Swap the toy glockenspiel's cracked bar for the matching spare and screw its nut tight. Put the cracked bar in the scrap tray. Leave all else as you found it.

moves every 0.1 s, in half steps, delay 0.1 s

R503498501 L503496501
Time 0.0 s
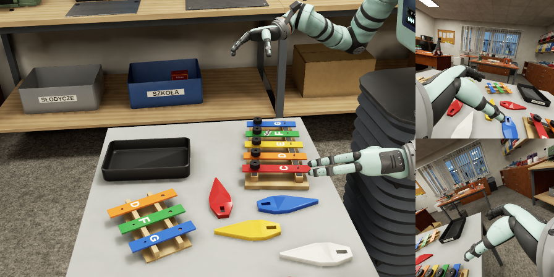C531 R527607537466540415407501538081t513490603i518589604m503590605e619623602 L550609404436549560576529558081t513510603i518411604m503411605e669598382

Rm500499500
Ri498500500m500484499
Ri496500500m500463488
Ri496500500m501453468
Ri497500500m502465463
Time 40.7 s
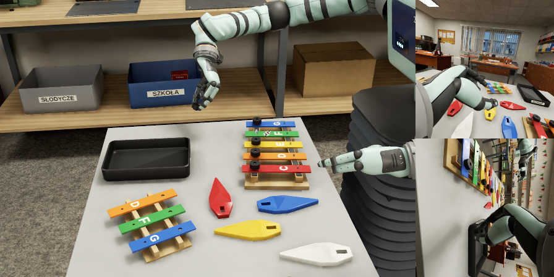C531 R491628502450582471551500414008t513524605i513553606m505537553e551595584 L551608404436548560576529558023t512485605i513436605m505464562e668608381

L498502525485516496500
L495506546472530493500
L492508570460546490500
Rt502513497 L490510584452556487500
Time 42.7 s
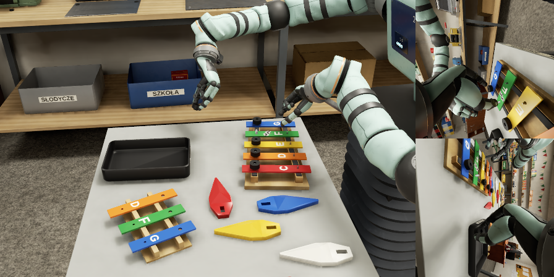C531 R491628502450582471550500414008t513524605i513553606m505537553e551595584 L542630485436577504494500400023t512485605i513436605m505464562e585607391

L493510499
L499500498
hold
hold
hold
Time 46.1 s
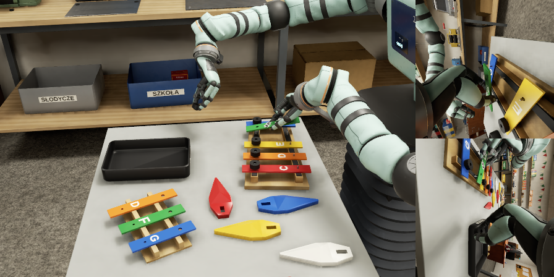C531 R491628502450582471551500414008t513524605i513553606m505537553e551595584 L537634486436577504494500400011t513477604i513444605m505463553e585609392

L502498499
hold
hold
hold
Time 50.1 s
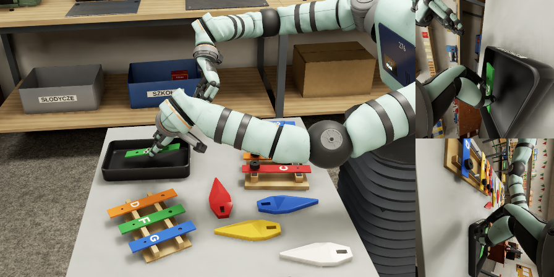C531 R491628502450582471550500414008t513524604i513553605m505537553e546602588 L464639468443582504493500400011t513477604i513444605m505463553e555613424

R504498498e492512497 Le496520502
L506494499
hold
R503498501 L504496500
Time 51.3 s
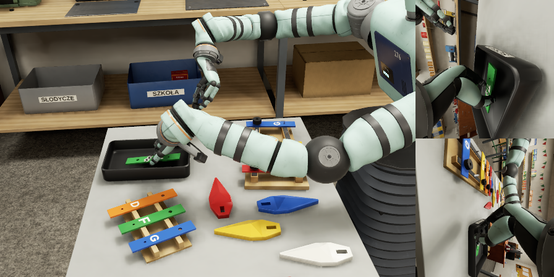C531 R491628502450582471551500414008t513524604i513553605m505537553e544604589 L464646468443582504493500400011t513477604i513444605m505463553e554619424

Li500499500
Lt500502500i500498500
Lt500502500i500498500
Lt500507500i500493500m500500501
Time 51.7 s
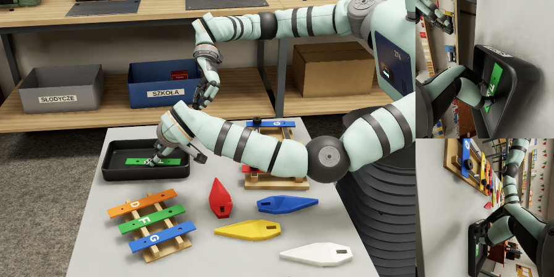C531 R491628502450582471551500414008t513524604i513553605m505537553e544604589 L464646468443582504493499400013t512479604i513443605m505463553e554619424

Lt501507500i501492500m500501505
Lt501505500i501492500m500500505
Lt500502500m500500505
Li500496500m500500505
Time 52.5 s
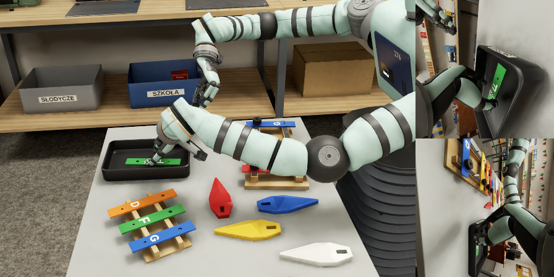C531 R491628502450582471551500414008t513524604i513553605m505537553e544604589 L464643468443582504492499400025t512486604i513432606m505463562e554618423

L508420488484514508500t500501500i500503500m500500501
L514448469458534515500t500503500m500500501
L517474455442546518500
L515486451438552518500t500502500
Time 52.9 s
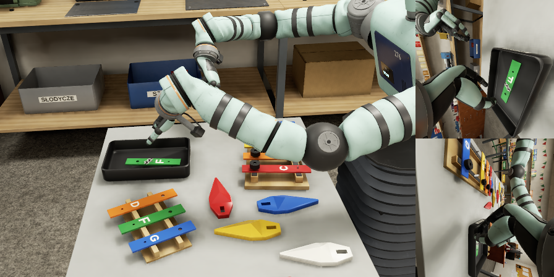C531 R491628502450582471551500414008t513524604i513553605m505537553e544604589 L465629466440580500485489402018t513481604i513438605m505463562e552610421

L517490450439554515500
L518492448438554513500
L516494449438556509500
L516496449437556502500
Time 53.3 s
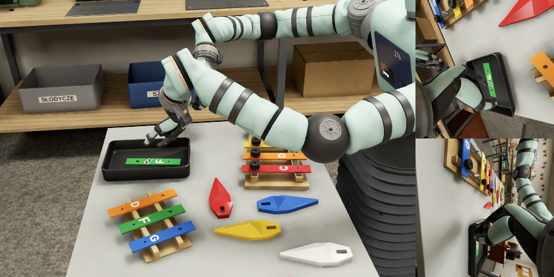C531 R491628502450582471551500414008t513524604i513553605m505537553e544604589 L468626453427567492452440437022t513485604i513437606m505463562e551604419

L516496449436556501500
L515498447437556496500
L516500444437554492500
L517498446437554487500
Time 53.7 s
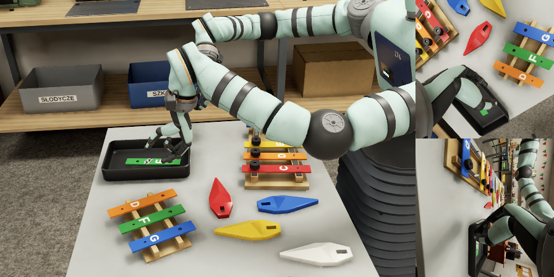C531 R491628502450582471551500414008t513524604i513553605m505537553e544604589 L470626443423563493438423488022t513485604i513437606m505463562e551601416

L515500447436552481500
L515500447436550476500
L515500447438546471500
L513502448438544467500
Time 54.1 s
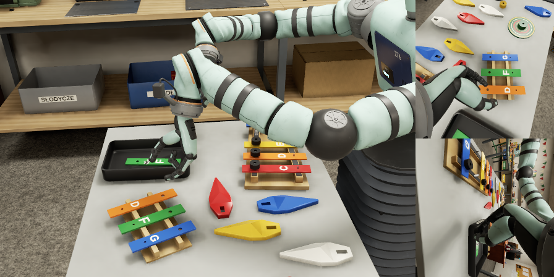C531 R491628502450582471551500414008t513524604i513553605m505537553e544604589 L473627431428569492437440549022t513485604i513437606m505463562e552599413

L507510448441538468500
L500520452448532469500
L493528461463522477500
L487530477482510490500
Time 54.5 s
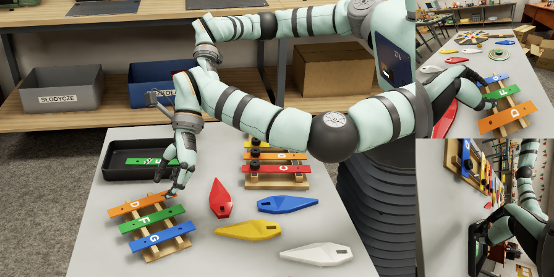C531 R491628502450582471551500414008t513524604i513553605m505537553e544604589 L475630418445580478452491587022t513485604i513437606m505463562e552601413

L489522490
hold
hold
hold
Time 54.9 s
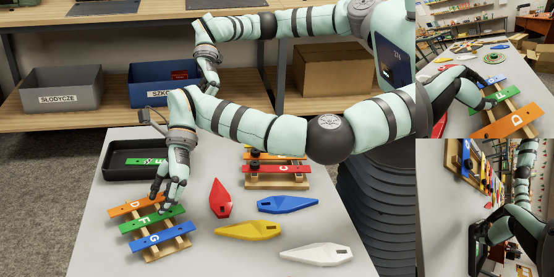C531 R491628502450582471551500414008t513524604i513553605m505537553e544604589 L472635414447581474456500590022t513485604i513437606m505463562e552603415

hold
hold
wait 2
L498514496
L491532491t500499500
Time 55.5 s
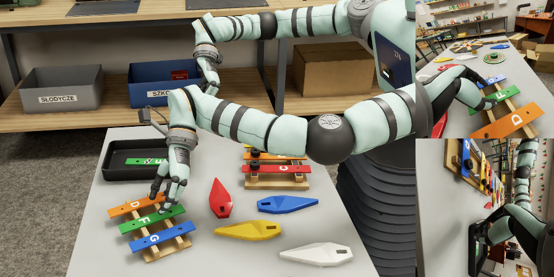C531 R491628502450582471551500414008t513524604i513553605m505537553e544604589 L472635414447581474455500590022t513485604i513437606m505463562e552603415

L492534493
L496528495500500500500t500498500i499503500
L499514498t500492500i500509500
L504500500500500500500t500489500i500512500
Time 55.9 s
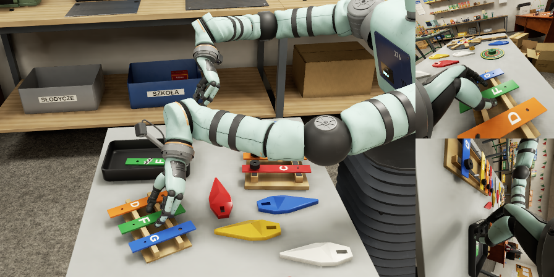C531 R491628502450582471551500414008t513524604i513553605m505537553e544604589 L470642413447581474455500589021t513484604i513437606m505463562e551605418

L504496500t500498500i500503499
L504496500502498499500t501496499i501505498m500500499
L504496500t501490497i502510496m500500497
L504496500500500500500t501488497i502512497
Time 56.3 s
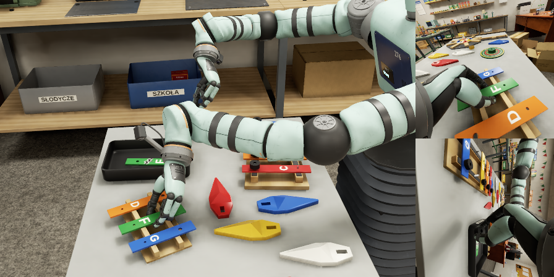C531 R491628502450582471551500414008t513524604i513553605m505537553e544604589 L470644413448581474455500589013t513479604i513444605m505463562e551605419

Lt501487497i502512497m500500497
Li501512497m500500497
hold
Li501513496m500500497
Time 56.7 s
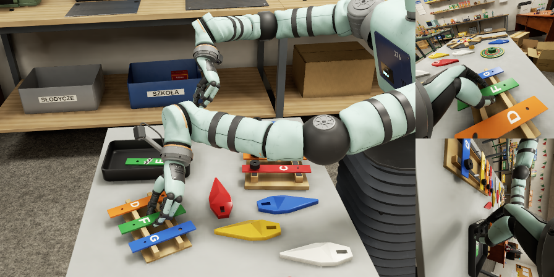C531 R491628502450582471551500414008t513524604i513553605m505537553e544604589 L470644413448581474455500589011t513478604i514445605m506463558e551605419

L504494500
L504484500
L504474500m500500498
L506470499
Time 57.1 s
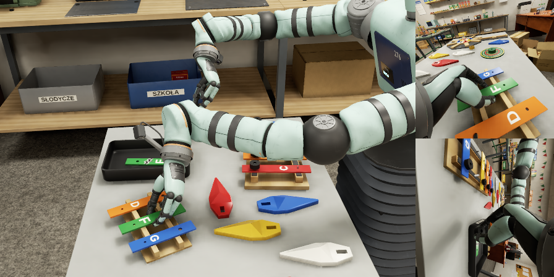C531 R491628502450582471551500414008t513524604i513553605m505537553e544604589 L470643413448581474455500589011t513478604i513445605m506463556e551605419

L507474501
L504482500m500499498
hold
hold
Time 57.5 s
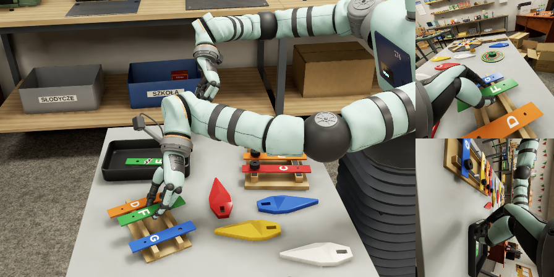C531 R491628502450582471551500414008t513524604i513553605m505537553e544604589 L470638413448581474455500589011t513478604i513445605m506463554e551603418

L505496502
hold
hold
L504480500
L508464503501498502500
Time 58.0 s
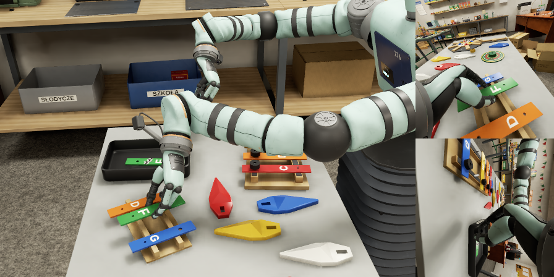C531 R491628502450582471551500414008t513524604i513553605m505537553e544604589 L470638413448581474455500589011t513478604i513445605m506462553e551603418

L522456519513488509500
L537456533527474516500
L549464546537462523500e502470481
L558472555542454525500e506440471
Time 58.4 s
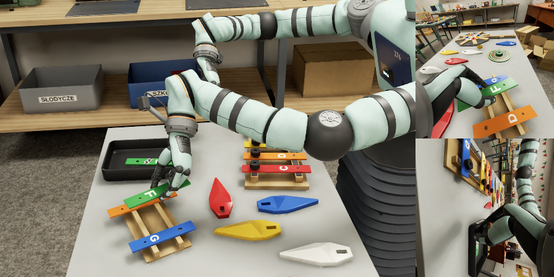C531 R491628502450582471551500414008t513524604i513553605m505537553e544604589 L474629418444580478444483581011t513478604i513445605m506462553e551601416

L563476557545448521500e507426472
L563476561545444517500e508436483
L561480562544440510500e506452493
L559482561543438507500
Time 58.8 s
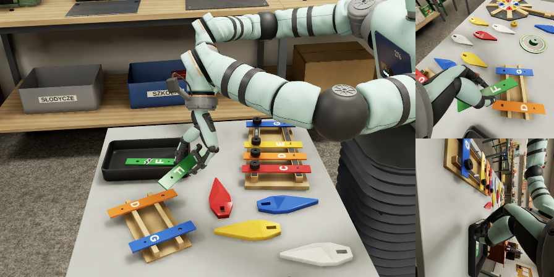C531 R491628502450582471551500414008t513524604i513553605m505537553e544604589 L487625431439576480425451544011t513478604i513445605m506462553e553587409

L558484559538436502500
L557484562536436497500
L557486562533434491500
L556490560532434488500e499494503
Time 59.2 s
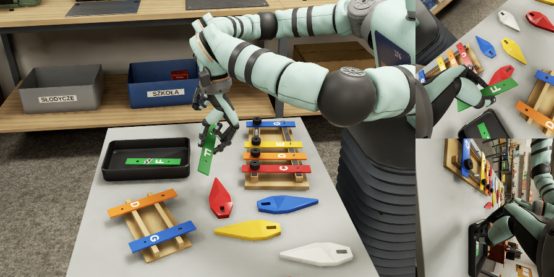C531 R491628502450582471551500414008t513524604i513553605m505537553e544604589 L498622443447581475417444497011t513478604i513445605m506462553e555579408

L554492561529434482500e497504503
L554496561524434476500
L553500562522434470500
L553502562518436467500
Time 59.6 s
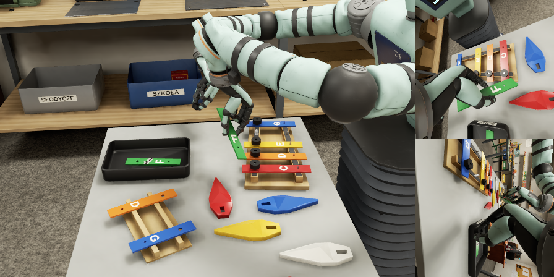C531 R491628502450582471551500414008t513524604i513553605m505537553e544604589 L510622456471591471425460447011t513478604i513445605m506462553e555577408

L552504560516438462500
L554508559514440458500
L551512558510442454500e494532505
L551512558506444451500e493558503
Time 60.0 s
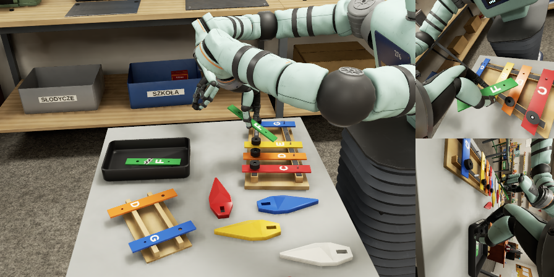C531 R491628502450582471551500414008t513524604i513553605m505537553e544604589 L524624471515597479455487411011t513478604i513445605m506462553e555579408

L550514556503450450500e494578505
L545520550502456453500e498578505
L531530534502468466500e502570504
L520538519502482479500e504562505
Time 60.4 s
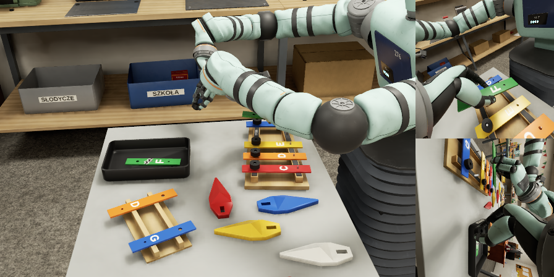C531 R491628502450582471551500414008t513524604i513553605m505537553e544604589 L534628483553585493487499401011t513478604i513445605m506462553e554592408

L510536508e503546505
L505528502501498497500t500487496i502512496
L503516501
hold
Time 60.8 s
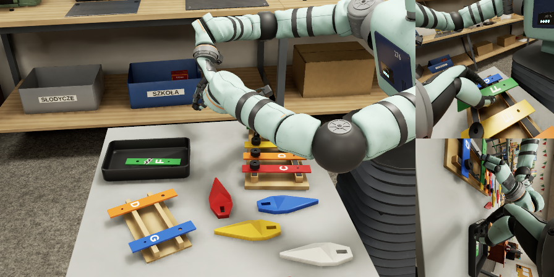C531 R491628502450582471551500414008t513524604i513553605m505537553e544604589 L536635485559581496492501400011t512478604i513445605m506462553e555602409

hold
L504496498
hold
hold
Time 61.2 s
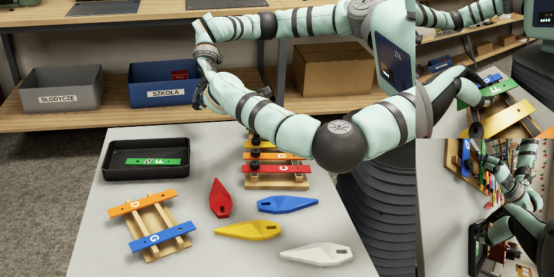C531 R491628502450582471551500414008t513524604i513553605m505537553e544604589 L536636485558581496492501400011t511477604i513445605m506462553e555603409

hold
hold
hold
L500496500
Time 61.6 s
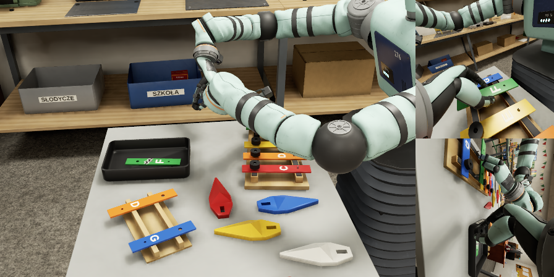C531 R491628502450582471551500414008t513524604i513553605m505537553e544604589 L536636485558581496492501400011t511477604i513445605m506462553e555603409

hold
hold
L502496499t503487497i502512497
hold
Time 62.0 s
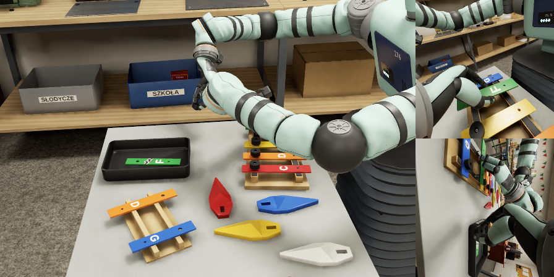C531 R491628502450582471551500414008t513524604i513553605m505537553e544604589 L536635485558581496492501400011t511477604i513445605m506462553e555603409

hold
L500500500498498501500
L501502502498494501500
L503500501498494501500
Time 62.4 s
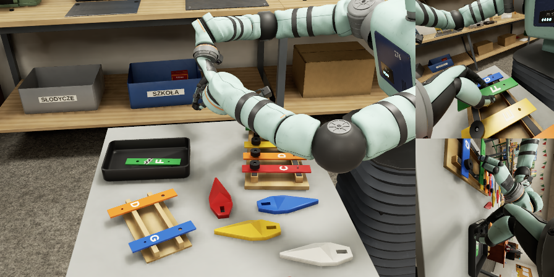C531 R491628502450582471551500414008t513524604i513553605m505537553e544604589 L536636485558581496494500400011t513477604i513444605m506462553e555602409

L503500501500494500500
L503504501
L503508501
hold
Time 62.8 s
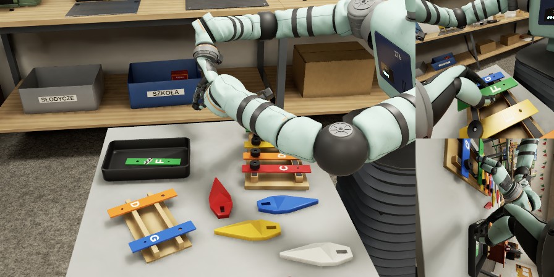C531 R491628502450582471551500414008t513524604i513553605m505537553e544604589 L536637485558581498497500400011t513477604i513444605m506462553e555603408

L502498499
hold
hold
hold
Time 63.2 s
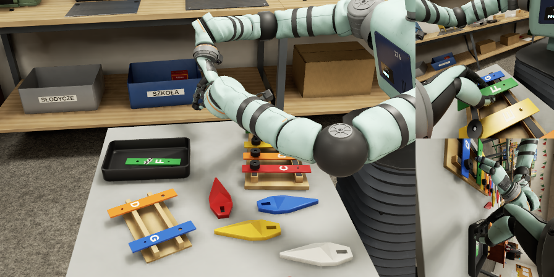C531 R491628502450582471551500414008t513524604i513553605m505537553e544604589 L536638485558581498497500400011t513477604i513444605m506462553e555604408

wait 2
L502496499501502502500
hold
L504496500501502502500
L504496500502502504500
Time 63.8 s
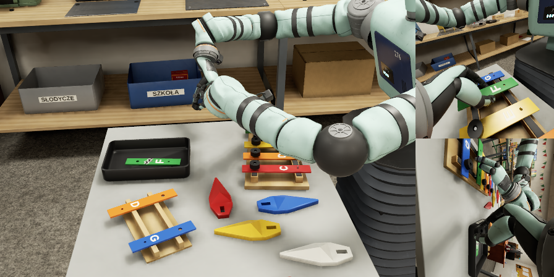C531 R491628502450582471551500414008t513524604i513553605m505537553e544604589 L536638485558582498496500400011t513477604i513444605m506462553e555604408

L502502499
L502510499
L502512499
L502510499
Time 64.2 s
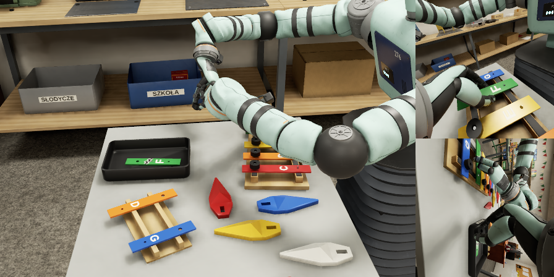C531 R491628502450582471551500414008t513524604i513553605m505537553e544604589 L536639485557582498495501400011t513477604i513444605m506462553e556605408

hold
Lt500491497i501510497
Lt500497499i500503499
Lt500501500i500499500
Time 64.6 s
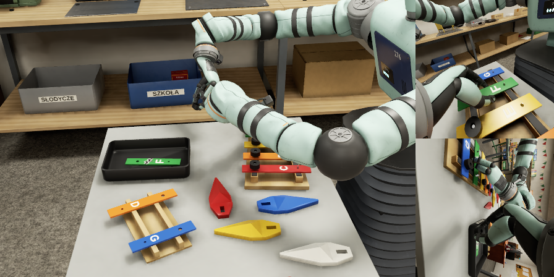C531 R491628502450582471551500414008t513524604i513553605m505537553e544604589 L536641485557582498495501400011t512477604i512444605m506462553e556606408

L503498501i500499500
Lt501502500i501498500
Lt500502500i500498500
Lt500506500i500494500m500500501
Lm500501505
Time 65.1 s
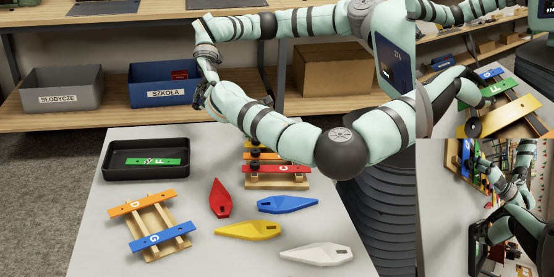C531 R491628502450582471551500414008t513524604i513553605m505537553e544604589 L536641485557582498495501400015t513480604i513442605m506462553e556606408

hold
Lm500500505
Lm500500505
R506496499502500499500 L502492499m500500504
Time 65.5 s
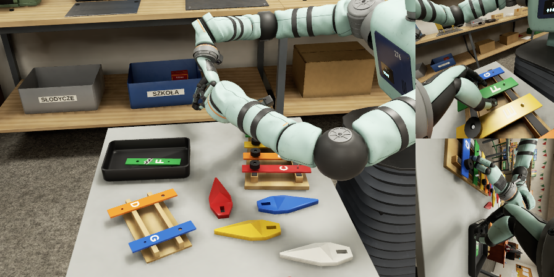C531 R491628502450582471551500414008t513524604i513553605m505537553e544604589 L536641485557582498495501400022t512484604i512436605m506463558e556606408

R518496492506496495500 L502476499m500500503
R536496483512488488500 L503454497501500502500
R561496470520478477500 L503432479500500515500
R585496459528470470500 L501420453500498533500
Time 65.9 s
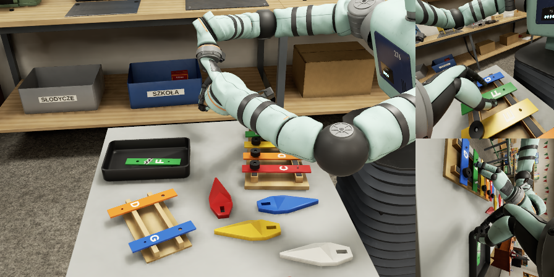C531 R495628500455585473554501416008t513524604i513553605m505537553e543602587 L536636485556583498495501400022t512485604i512436605m506463562e556603407

R600494450534464464500 L500432423502494556500
R607496444537460461500 L502446398504494575500
R596502449534464464500 L501454387503494582500
R578508460528472470500 L499458388499494584500
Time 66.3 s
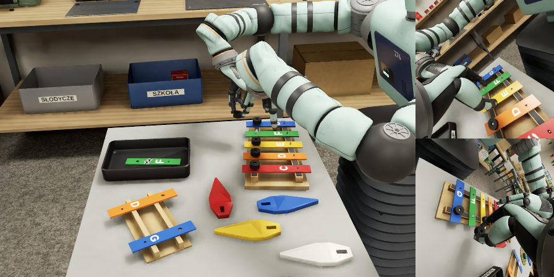C531 R519628490488599490577503436008t513524604i513553605m505537553e538594573 L534621466510599501499501400023t512485604i513436605m506463562e567594389

R547516478516482482500 L500462394497494580500
R520522495506492493500 L500466403498494573500e640466431
R505514502 L499474430497496556500
R502504504 L500482456497498537500
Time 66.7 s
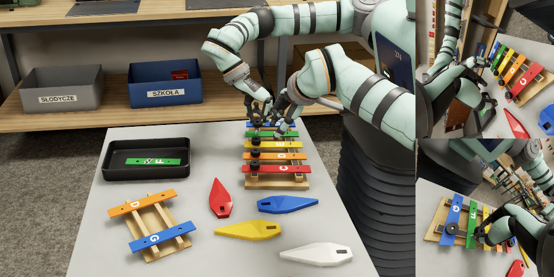C531 R528633485500600500584500445008t513524604i513553605m505537553e536594562 L532613443453588499504501400023t512485604i513436605m506463562e597587370

L499490478499498518500
hold
L500498500500500500500
L503498501
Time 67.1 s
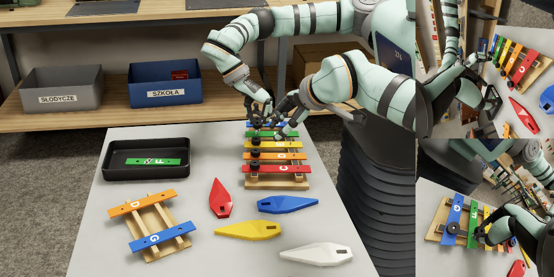C531 R527633486500600500584500445008t513524604i513553605m505537553e536594562 L531612439443582498504500400023t512485604i513436605m506463562e608582367

hold
hold
hold
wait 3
L502496504
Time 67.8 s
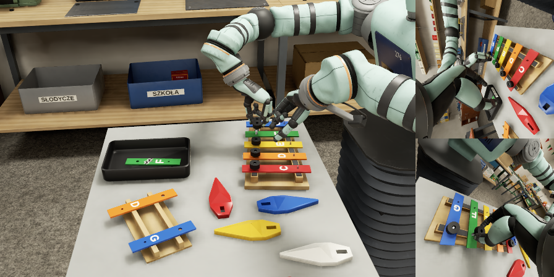C531 R527633486500600500584500445008t513524604i513553605m505537553e536594562 L531612439443582498504500400023t512485604i513436605m506463562e608582367

hold
hold
hold
R502502504
R502506504
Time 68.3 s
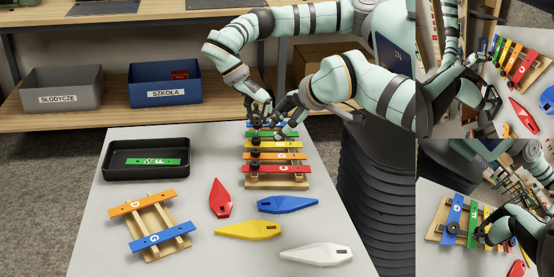C531 R527633486500600500584500445008t513524604i513553605m505537553e536594562 L531612439443582498504500400023t512485604i513436605m506463562e608582367

R502508504
R503510503
R503510501
R503510501
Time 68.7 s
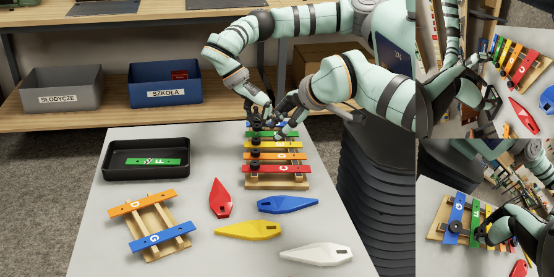C531 R527635486500600500584500445008t513524604i513553605m505537553e536596562 L531612439443582498504500400023t512485604i513436605m506463562e608582367

hold
hold
hold
hold
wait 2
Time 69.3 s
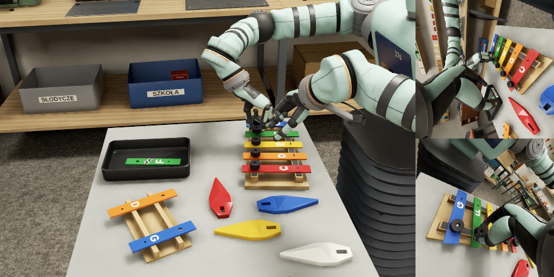C531 R527637486500600500584500445009t514523604i513552604m505537553e536597562 L531612439443582498504500400023t512485604i513436605m506463562e608582367

hold
R500502500502548499500t501513497i501491498e505502535
R497506499502596499500
R498504501500614500500t501511497i501492498
R498504501498616501500
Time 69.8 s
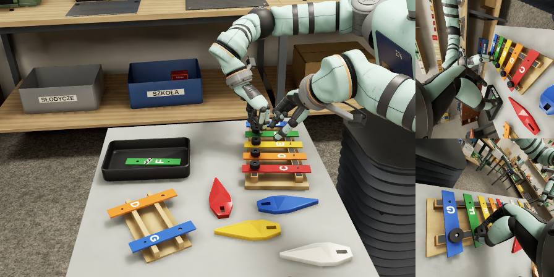C531 R527637486500600502550502414008t514524604i513553605m505537552e537596570 L531612439443582498504500400023t512485604i513436605m506463562e608582367

R498504501498612501500t500510498
R501502502498610501500i501492498
R501502502498610501500t500509498
R501502502498610501500
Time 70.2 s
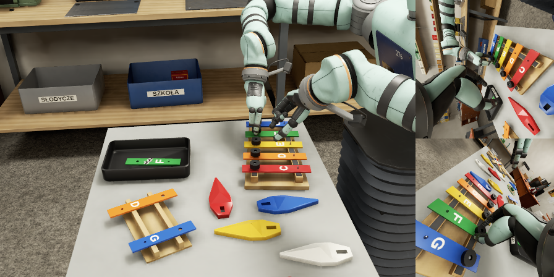C531 R527638486500600502478502402009t514524605i513553605m505537552e539588580 L531612439443582498504500400023t512485604i513436605m506463562e607582367

R501500502498612501500
R500500500498614501500
R501502502501614502500
R501500502501612502500t501508498i501493498
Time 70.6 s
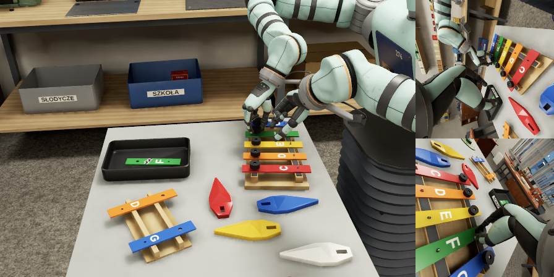C531 R527638486502600500408502461009t513524604i513553605m505537552e538580570 L531612439443582498504500400023t512485604i513436605m506463562e607582367

R501500502502576504500t500503499i500497499
R501500502502530504500t501500500i500501500
Rt501499500i500501500
Rt501499500i500502500
